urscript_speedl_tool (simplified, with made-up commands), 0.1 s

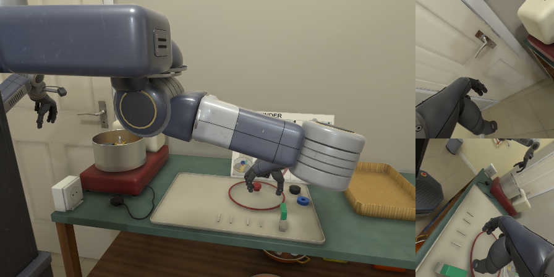R 182 418 741, 8 96 25, -95 -1 33, 67, tips 15 6 124, 24 88 126, 6 88 126, -10 40 66, -21 39 59. L -657 303 1064, -27 96 -1, 3 0 -100, 67, tips 15 -6 125, 24 -88 126, 7 -88 126, -10 -40 66, -21 -39 60. Base. Camera 542, 0 32 95, 100 -1 0

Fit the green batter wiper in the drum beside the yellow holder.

right: speedl(in_tool([0.052, -0.176, 0.029, -0.11, 0.02, -0.38]), a=5)
right: rq_move(75)
right: set_thumb([0.000, 0.000, 0.000])
right: set_index([0.000, 0.000, 0.000])
right: set_middle([0.000, 0.000, 0.000])
right: set_ring([0.000, 0.000, 0.000])
right: set_little([0.000, 0.000, 0.000])
left: speedl(in_tool([0.000, 0.000, 0.000, 0.00, 0.00, 0.00]), a=5)
left: rq_move(75)
left: set_thumb([0.000, 0.000, 0.000])
left: set_index([0.000, 0.000, 0.000])
left: set_middle([0.000, 0.000, 0.000])
left: set_ring([0.000, 0.000, 0.000])
left: set_little([0.000, 0.000, 0.000])
set_base([0.000, 0.000, 0.00])
